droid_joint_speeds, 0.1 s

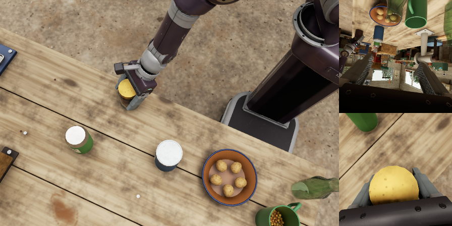R joints 63 50 49 67 139 21 17, 324 -594 61, 43 -33 -84, -60 -80 0, 70. L joints 8 17 41 125 -69 -61 -7, 364 47 285, 39 -77 -51, 90 43 5, 94. Torso joints 821. Camera 623 -392 901, -34 -6 -94, -40 91 8

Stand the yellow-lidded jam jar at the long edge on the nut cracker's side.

[0.00, 0.00, 0.00, 0.00, 0.00, 0.00, 0.00, 0.07, 0.00, 0.00, 0.00, 0.00, 0.00, 0.00, 0.00, 0.00, 0.000]
